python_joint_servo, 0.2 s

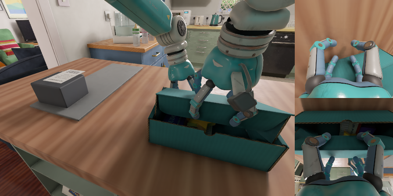R joints 86 27 -85 103 68 -79 50, 433 -21 946, 30 1 -95, 65 73 21, 82, tips 0 -49 123, 49 0 123, 0 47 123, -47 0 123. L joints 90 13 -123 40 -26 51 -24, 581 40 866, 0 -35 -94, 72 -65 24, 50, tips 0 32 123, 32 0 123, 0 -32 123, -32 0 123. Torso joints 490. Base. Head 20 31. Camera 161 31 1106, 80 29 -52, 34 -94 0
right.servo_j([1.506, 0.471, -1.480, 1.798, 1.189, -1.380, 0.867])
right.gripper.move(0.082)
right.move_thumb(0.000, -0.049, 0.123)
right.move_index(0.049, 0.000, 0.123)
right.move_middle(0.000, 0.047, 0.123)
right.move_ring(-0.047, 0.000, 0.123)
left.servo_j([1.579, 0.227, -2.143, 0.691, -0.452, 0.881, -0.423])
left.gripper.move(0.050)
left.move_thumb(0.000, 0.032, 0.123)
left.move_index(0.032, 0.000, 0.123)
left.move_middle(0.000, -0.032, 0.123)
left.move_ring(-0.032, 0.000, 0.123)
torso.move(0.490)
base.move(0.000, 0.000, 0.000)
head.move(0.351, 0.548)

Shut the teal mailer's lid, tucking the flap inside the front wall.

right.servo_j([1.498, 0.472, -1.479, 1.790, 1.211, -1.376, 0.851])
right.gripper.move(0.080)
right.move_thumb(0.000, -0.048, 0.123)
right.move_index(0.047, 0.000, 0.123)
right.move_middle(0.000, 0.045, 0.123)
right.move_ring(-0.045, 0.000, 0.123)
left.servo_j([1.579, 0.226, -2.143, 0.689, -0.452, 0.883, -0.423])
left.move_thumb(0.000, 0.031, 0.123)
left.move_index(0.031, 0.000, 0.123)
